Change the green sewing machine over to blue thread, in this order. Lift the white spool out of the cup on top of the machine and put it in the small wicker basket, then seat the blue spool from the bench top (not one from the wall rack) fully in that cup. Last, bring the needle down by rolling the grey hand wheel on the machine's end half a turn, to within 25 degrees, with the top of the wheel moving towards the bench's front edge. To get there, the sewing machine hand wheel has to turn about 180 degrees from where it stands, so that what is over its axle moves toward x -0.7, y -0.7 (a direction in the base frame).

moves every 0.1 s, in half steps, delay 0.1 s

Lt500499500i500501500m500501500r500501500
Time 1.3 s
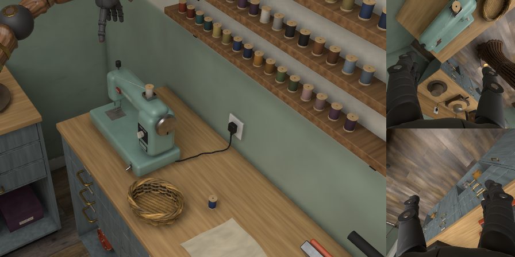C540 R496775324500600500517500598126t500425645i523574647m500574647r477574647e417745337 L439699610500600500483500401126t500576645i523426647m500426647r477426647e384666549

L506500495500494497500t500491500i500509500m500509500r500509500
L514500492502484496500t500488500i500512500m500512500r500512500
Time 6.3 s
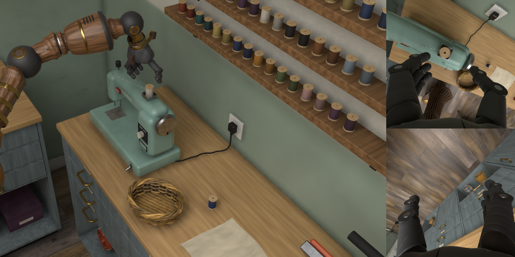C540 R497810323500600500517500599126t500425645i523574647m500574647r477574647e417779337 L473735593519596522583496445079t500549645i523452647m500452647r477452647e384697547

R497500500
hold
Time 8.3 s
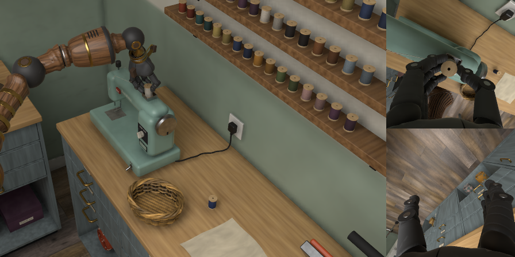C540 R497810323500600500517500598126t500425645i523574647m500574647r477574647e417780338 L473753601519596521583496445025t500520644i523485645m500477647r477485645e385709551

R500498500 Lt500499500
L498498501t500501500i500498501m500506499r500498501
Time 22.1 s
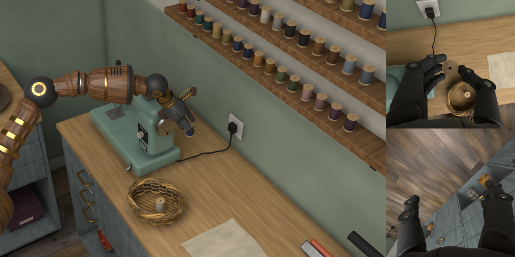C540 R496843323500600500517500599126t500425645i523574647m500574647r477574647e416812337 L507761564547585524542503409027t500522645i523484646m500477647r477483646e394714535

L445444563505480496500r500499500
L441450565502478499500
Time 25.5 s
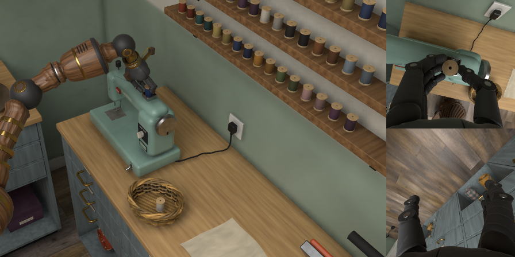C540 R496843323500600500517500598126t500425645i523574647m500574647r477574647e416812337 L472753600531590531571500430028t500523645i523483645m500477647r477483646e381728547

L498500501499498498500t500504500i500496500m500497500r500496500
Lt500505500i500495500m500496500r500495500
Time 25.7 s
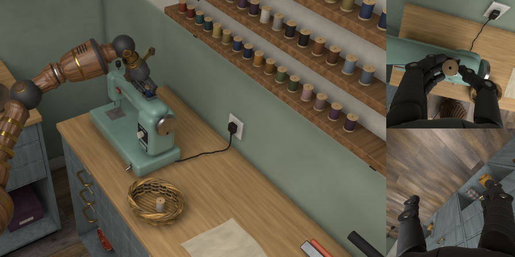C540 R497843324500600500517500599126t500425645i523574647m500574647r477574647e416812338 L472753600531590531571500429031t500524645i523482646m500476647r477481646e380728547

L498498501t500509500i500488500m500492500r500489501
L503500498t500508500i500489501r500490501
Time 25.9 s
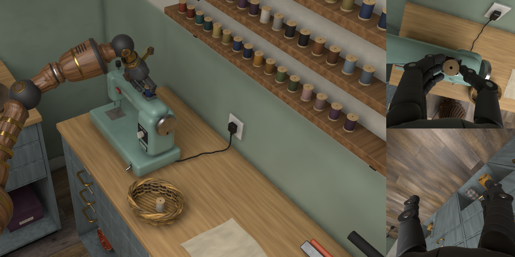C540 R496843324500600500517500599126t500425645i523574647m500574647r477574647e416812338 L471753601531590531571499430036t500527645i523479646m500473647r477478646e380728547

Lt500505500r500492501
Li500496500m500499499
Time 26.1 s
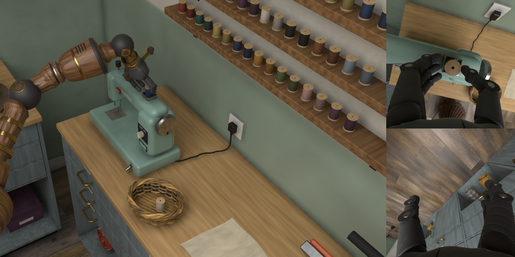C540 R496843323500600500517500599126t500425645i523574647m500574647r477574647e416812337 L472753600531590531571499430046t500532645i523471647m500469647r477472646e380728547

L498488497t500506500i500493500m500495499r500493500
L494468495t500514500i500485500m500487499r500485500
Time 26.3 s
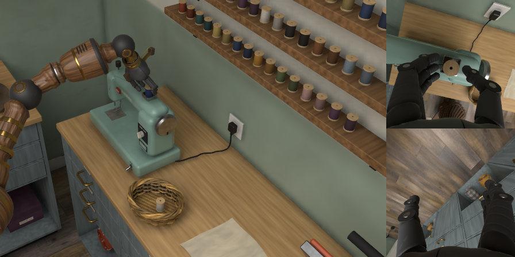C540 R496843323500600500517500598126t500425645i523574647m500574647r477574647e416812337 L472753600531590531571499430047t500533645i523469647m500468647r477469647e381727547

L495444494500502497500t500521500i500478500m500479500r500478500
R500500500 L502424493502506486500t500524500i500474500m500475500r500474500
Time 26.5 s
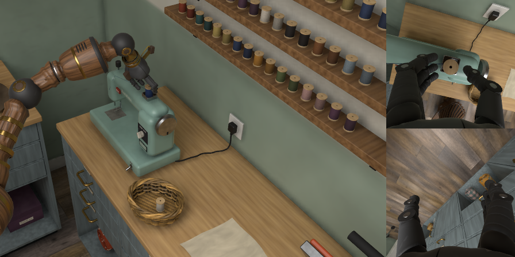C540 R496843324500600500517500598126t500425645i523574647m500574647r477574647e416812337 L472749600531590531571499430061t500540645i523461647m500461647r477461647e381723545

L518418494501510472500t500530499i500473499m500477500r500472499
L537426500502514456500t500524500i500480500m500477500r500480500
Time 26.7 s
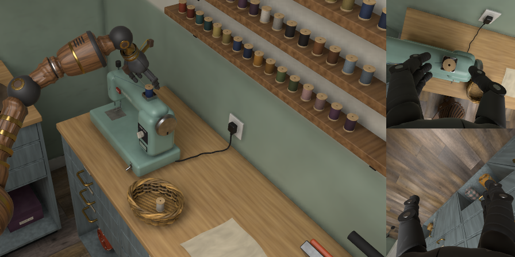C540 R497843323500600500517500598126t500425645i523574647m500574647r477574647e417812337 L473740598538587531569495428090t500554646i523445647m500445647r477445647e380720544

L554438503504516448500t500517500
L562446499503518443500i500493500r500493500
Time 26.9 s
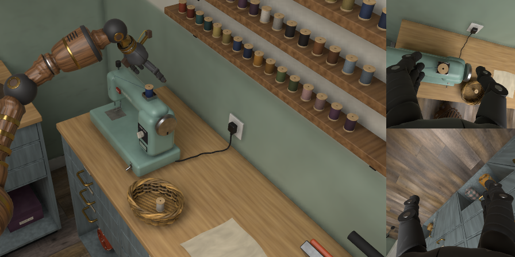C540 R496843323500600500517500599126t500425645i523574647m500574647r477574647e417812337 L478732598555578529563484424121t500570646i523431647m500431647r477431647e377722545

L562450494500518443500t500504499
L566458489500518443500
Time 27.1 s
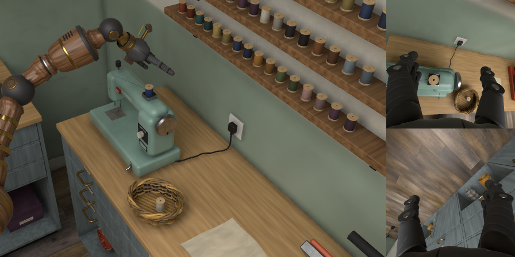C540 R496843324500600500517500599126t500425645i523574647m500574647r477574647e417812338 L486726598572565526553473420126t500574646i523427647m500426647r477427647e375726547

L570464484499516441500
L571472478496516441500
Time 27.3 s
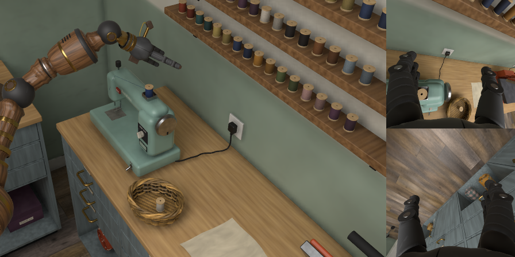C540 R496843323500600500517500599126t500425645i523574647m500574647r477574647e417812338 L493721597585548521541463417126t500575645i523426647m500426647r477426647e375732550

L568478475496514441500
L563482471496512441500
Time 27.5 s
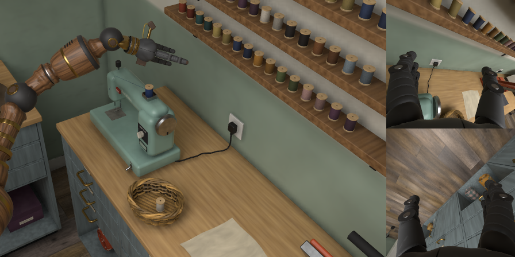C540 R496843324500600500517500599126t500425645i523574647m500574647r477574647e417812337 L501718594595529515527454415126t500575645i523426647m500426647r477426647e376740552

L555486467495508442500
L548486465494506445500e540604508
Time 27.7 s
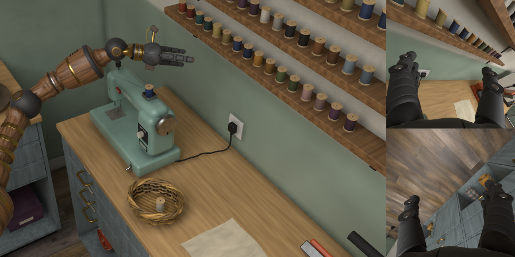C540 R496843324500600500517500599126t500425645i523574647m500574647r477574647e417812337 L507715591599508511514449415126t500575645i523426647m500426647r477426647e379750554

L544486462495504449500e534572500
L534490468495500456500e519532499
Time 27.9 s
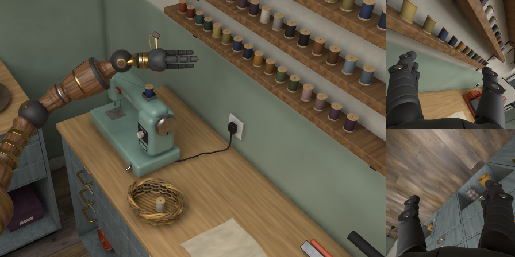C540 R497843324500600500517500599126t500425645i523574647m500574647r477574647e417812337 L512713588599489509502446416126t500575645i523426647m500426647r477426647e383758554

L521496475494496465500e516530498
L515500479494494468500e528558494
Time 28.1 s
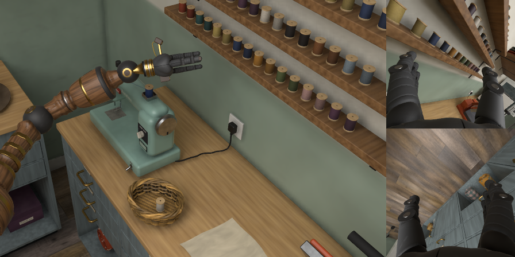C540 R497843324500600500517500599126t500425645i523574647m500574647r477574647e417812337 L516712584596474510494445417126t500575645i523426647m500426647r477426647e384761554

L515500477492494466500
L520506473489490461500
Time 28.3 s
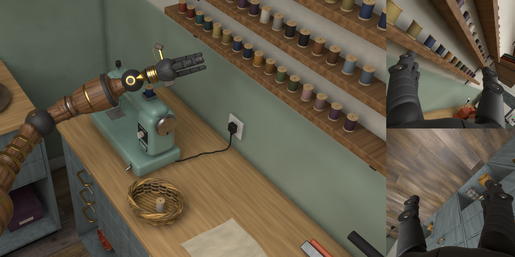C540 R497843323500600500517500599126t500425645i523574647m500574647r477574647e416812337 L517712582592463513489444418126t500575645i523426647m500426647r477426647e388768553

R500500500 L519512469485484456500
L518524470480476455500
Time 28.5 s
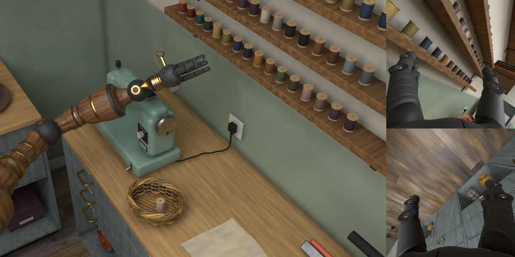C540 R496843323500600500517500598126t500425645i523574647m500574647r477574647e416812337 L519713579585451519484442420126t500575645i523426647m500426647r477426647e395779549

L513538473475468459500
L509552478470464462500
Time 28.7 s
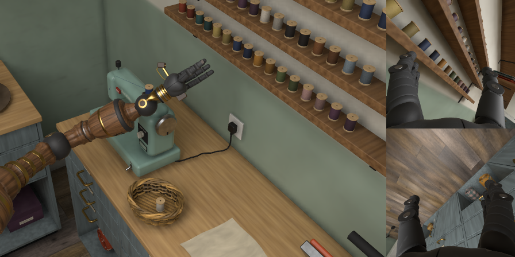C540 R496843323500600500517500598126t500425645i523574647m500574647r477574647e416812337 L521716577573440531482438423126t500575645i523426647m500426647r477426647e404790543

R498498501 L504560482466462468500
L503566480464462474500
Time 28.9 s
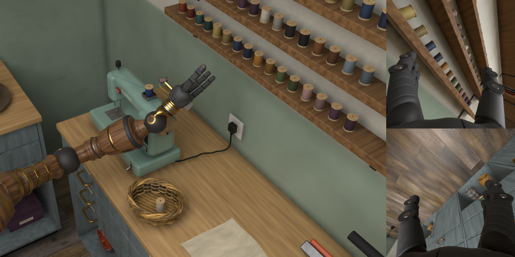C540 R497843324500600500517500599126t500425645i523574647m500574647r477574647e417812338 L521722575560436548484432429126t500575645i523426647m500426647r477426647e412799534

L501570477462460478500
R498500497 L498574474460460480500
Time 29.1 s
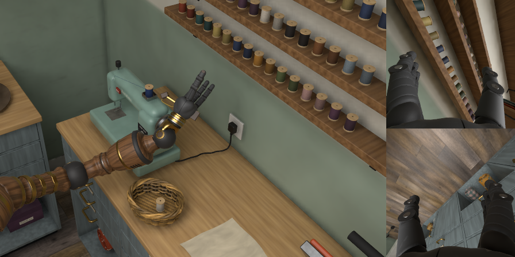C540 R497843324500600500517500599126t500425645i523574647m500574647r477574647e417812338 L521729574546439564487424437126t500575645i523426647m500426647r477426647e420804523

L495574469458460484500
L490572465459458488500
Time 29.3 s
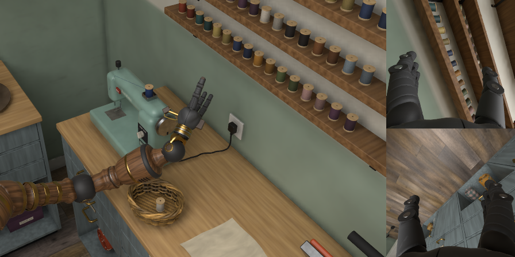C540 R497843323500600500517500599126t500425645i523574647m500574647r477574647e416812337 L520738572531447579490416447126t500575645i523426647m500426647r477426647e427806513

L482572466460456490500
L473574470462456488500
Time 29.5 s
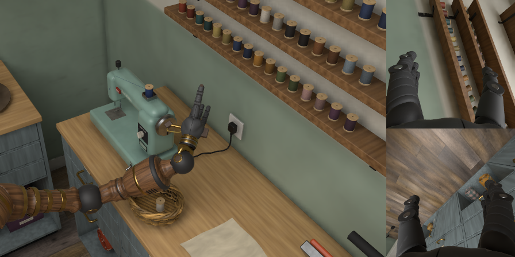C540 R497843323500600500517500599126t500425645i523574647m500574647r477574647e416812337 L519746568516459590494409459126t500576645i523426647m500426647r477426647e433805504

L465576476463454490500
L458576486466454495500
